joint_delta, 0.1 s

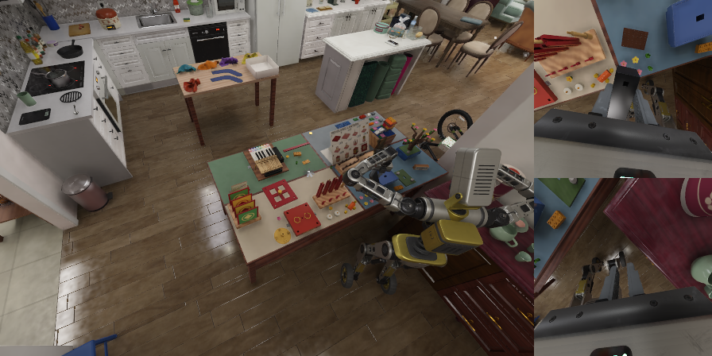R joints 105 68 -90 123 102 -99 56, 352 -269 281, 0 0 -100, 0 -100 0, 15. L joints 114 69 -99 123 104 -96 55, 350 272 282, 0 0 -100, 1 -100 0, 36. Torso joints 455. Base. Camera -620 880 1407, 60 6 -80, 13 -99 3

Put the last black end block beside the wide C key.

R500501500500499501499500 L500497500498502498500464 B500500572
